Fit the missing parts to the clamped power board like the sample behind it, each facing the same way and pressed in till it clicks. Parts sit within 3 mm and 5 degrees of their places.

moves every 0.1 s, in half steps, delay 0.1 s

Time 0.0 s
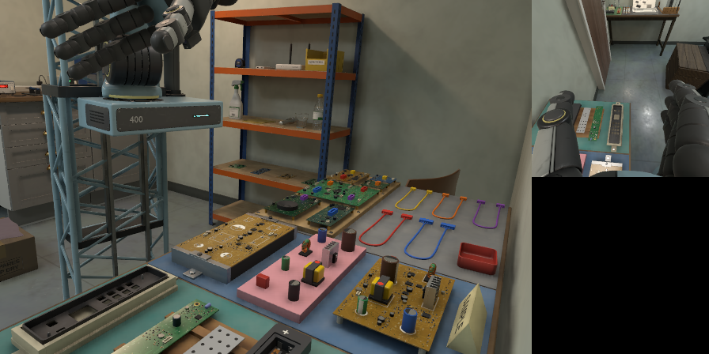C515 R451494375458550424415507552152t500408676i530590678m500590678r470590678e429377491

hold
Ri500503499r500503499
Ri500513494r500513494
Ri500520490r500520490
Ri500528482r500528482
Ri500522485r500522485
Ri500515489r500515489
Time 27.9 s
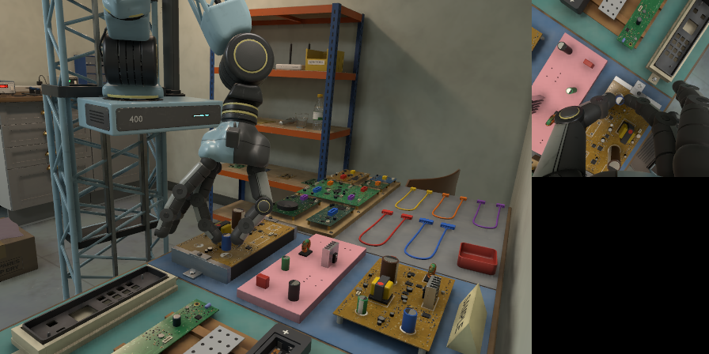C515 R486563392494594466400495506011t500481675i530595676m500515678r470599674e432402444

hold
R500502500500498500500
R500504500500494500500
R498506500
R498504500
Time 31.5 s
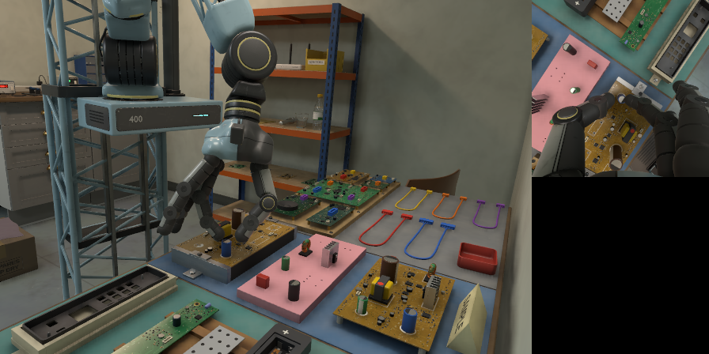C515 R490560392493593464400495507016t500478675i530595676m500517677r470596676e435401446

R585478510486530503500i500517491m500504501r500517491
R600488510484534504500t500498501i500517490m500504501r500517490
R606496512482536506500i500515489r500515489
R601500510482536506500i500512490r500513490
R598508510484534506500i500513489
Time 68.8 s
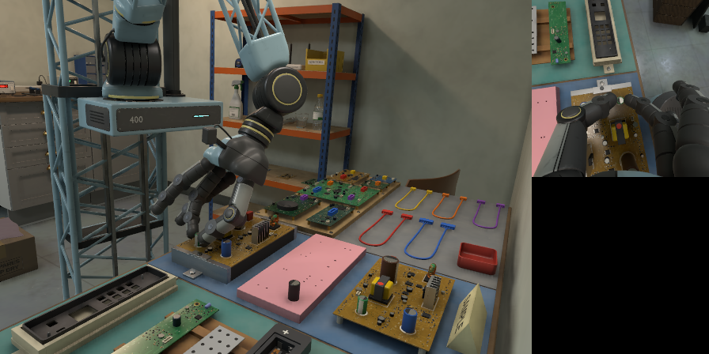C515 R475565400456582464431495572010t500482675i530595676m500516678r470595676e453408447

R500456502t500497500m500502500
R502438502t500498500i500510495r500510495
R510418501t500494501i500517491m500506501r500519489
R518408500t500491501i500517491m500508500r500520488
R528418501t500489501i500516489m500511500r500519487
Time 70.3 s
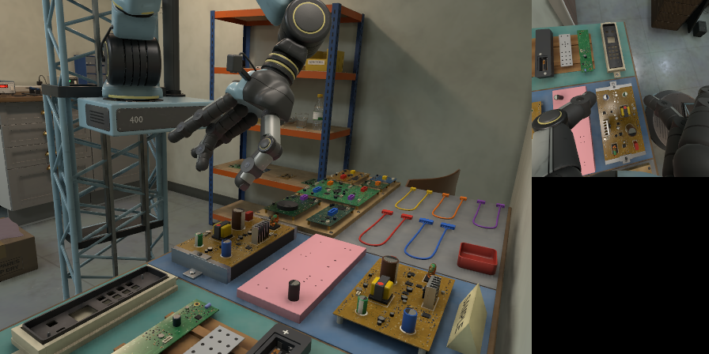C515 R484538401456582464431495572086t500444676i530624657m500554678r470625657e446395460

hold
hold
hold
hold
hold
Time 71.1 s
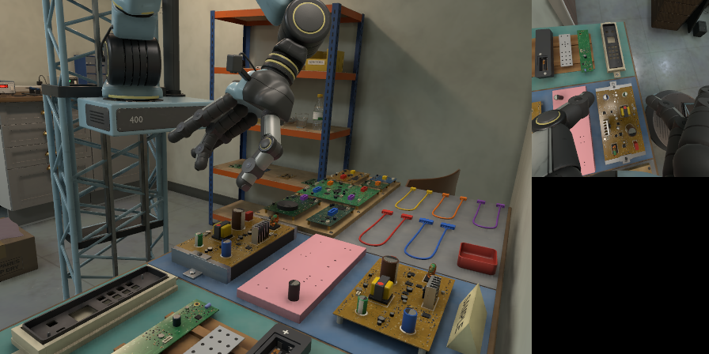C515 R484538401456582464431495572089t500443676i530624657m500555678r470625657e446395460

hold
hold
hold
hold
hold
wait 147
done
